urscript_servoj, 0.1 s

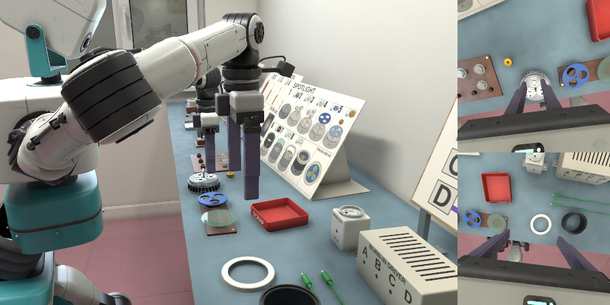R joints 147 62 -124 109 -61 100 -127, 379 -326 971, 0 0 -100, -20 -98 0, 128. L joints 107 24 -100 95 -75 86 -126, 456 79 847, 0 0 -100, -26 -97 0, 38. Torso joints 217. Base. Camera 103 -953 1243, 35 88 -31, 93 -38 -2
servoj([2.5681, 1.0833, -2.1659, 1.8956, -1.0701, 1.7371, -2.2249]) # right
rq_move(0) # right
servoj([1.8672, 0.4246, -1.7490, 1.6569, -1.3074, 1.4967, -2.2076]) # left
rq_move(179) # left
set_torso([0.217])
set_base([0.000, 0.000, 0.0000])

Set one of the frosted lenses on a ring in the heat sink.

servoj([2.5673, 1.0806, -2.1657, 1.8947, -1.0695, 1.7362, -2.2242]) # right
servoj([1.8850, 0.4668, -1.7331, 1.6134, -1.2915, 1.5419, -2.2848]) # left
set_base([0.000, 0.000, 0.0003])
